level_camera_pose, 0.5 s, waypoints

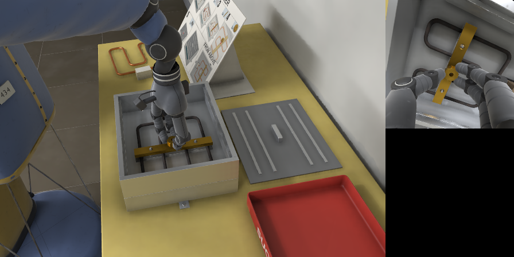R -80 657 729, 0 100 0, -50 0 87, 17, tips 0 -20 176, 15 20 178, -15 19 177. Camera 1580, -3 65 76, 100 5 0
R480664432500600500450500587017t500500500i500500500m500500500

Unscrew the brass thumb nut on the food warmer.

R480664433500600500401500510003t500521491i500483494m500484494
